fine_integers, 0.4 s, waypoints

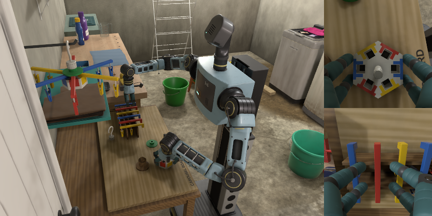R 424 -400 918, 0 0 -100, -1 100 0, 35, tips 19 -25 131, 19 26 131, -19 25 131, -19 -25 131. L 324 62 829, -7 -42 -91, -99 16 0, 72, tips 19 44 131, 19 -44 131, -19 -44 131, -19 45 131. Base. Camera 612 944 1750, -24 -80 -54, -96 28 1
42420,-40041,91753,106,-31399,-52,3471,1858,-2535,13102,1857,2556,13129,-1857,2544,13129,-1857,-2519,13126,32357,6223,82872,18011,-21219,4000,7190,1857,4373,13117,1857,-4436,13094,-1857,-4437,13094,-1857,4489,13099,0,0,0

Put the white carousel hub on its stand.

42415,-40025,91758,105,-31397,-51,3511,1858,-2558,13106,1857,2594,13136,-1857,2582,13136,-1857,-2557,13133,32325,6072,82437,18021,-21224,4035,5289,1857,3269,13062,1857,-2836,13035,-1857,-2789,13038,-1857,2893,13043,-7,15,-1
